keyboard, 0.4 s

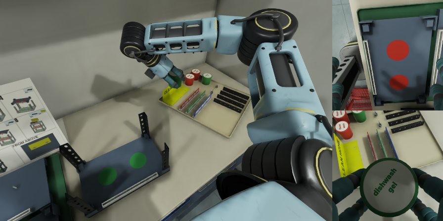R 31 334 492, 52 77 37, 57 1 -82, 44, tips 19 -28 130, 19 32 131, -19 30 131, -19 -27 131. L -485 389 -114, 7 100 4, -49 0 87, 112, tips 19 66 131, 19 -66 131, -19 -66 131, -19 66 131. Base. Head -39 46. Camera 1446, 0 72 69, 100 0 0

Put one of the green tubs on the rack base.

R> a60 f12 s86 e20 x15 L> a1 s1
